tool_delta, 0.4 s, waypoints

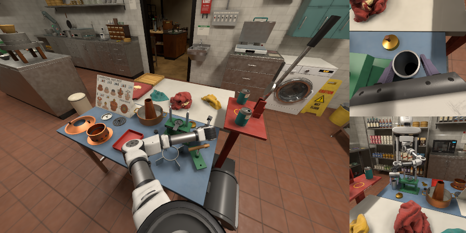R 189 605 546, 7 70 71, 99 0 -11, 65. Base. Head 7 41. Camera 676, 0 66 76, 100 0 0

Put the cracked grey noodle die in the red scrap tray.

R500499494499500501509 B500500500
